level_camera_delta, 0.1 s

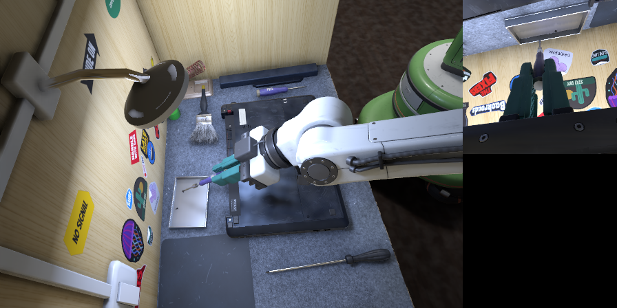R -75 507 274, -79 61 2, -3 0 -100, 13. Camera 1353, -9 84 53, 99 11 0

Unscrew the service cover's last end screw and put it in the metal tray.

R500500500500500500491
